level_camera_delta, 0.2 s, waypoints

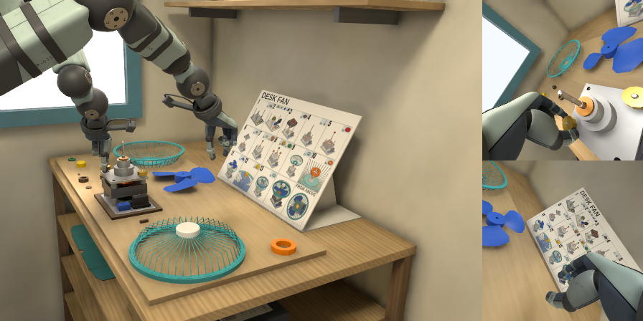R -40 305 1034, 0 100 0, 67 0 74, 17, tips 12 19 104, 13 60 106, 5 37 62, -9 34 55. L -331 368 1099, 0 100 -1, 19 -1 -98, 14, tips 13 -21 105, 12 -58 106, 5 -37 55, -8 -35 49. Base. Camera 469, 1 30 96, 100 -4 0

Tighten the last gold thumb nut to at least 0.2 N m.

R500500500500500500499t500500500i499500500m500500500r500500499 L499501498500458500494t499496500i500506500m500501508r500501507 B500500500
